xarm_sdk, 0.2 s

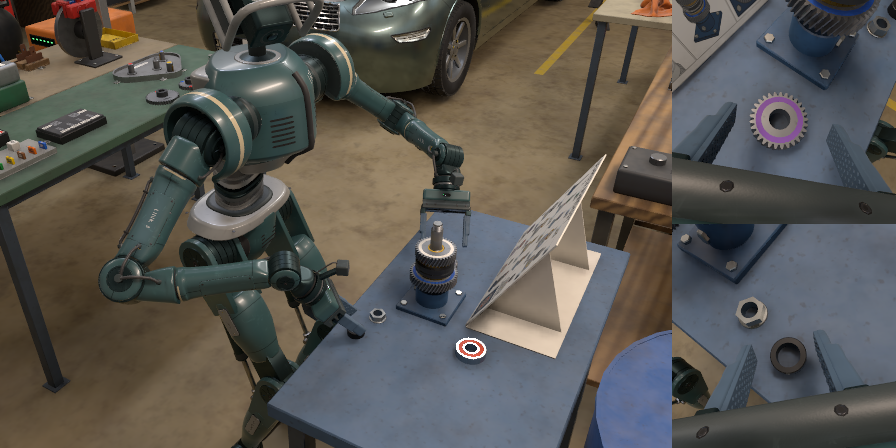R 381 -196 839, 48 48 -74, 72 -70 1, 56. L 441 133 864, 27 -63 -72, -92 -39 0, 88. Base. Camera 894 -1123 1756, -43 72 -54, 86 51 -1
right.set_servo_cartesian([380.5, -195.9, 839.4, 179.0, -42.3, 46.5])
right.set_gripper_position(431)
left.set_servo_cartesian([441.4, 132.9, 864.0, -179.9, -43.6, -67.0])
left.set_gripper_position(677)
base.move(0.0, 0.0, 0.0)

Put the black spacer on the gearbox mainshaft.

right.set_servo_cartesian([384.2, -193.2, 821.2, 179.1, -42.3, 46.5])
left.set_servo_cartesian([441.0, 132.6, 864.0, -179.9, -43.7, -67.0])
base.move(0.0, 0.1, 0.0)
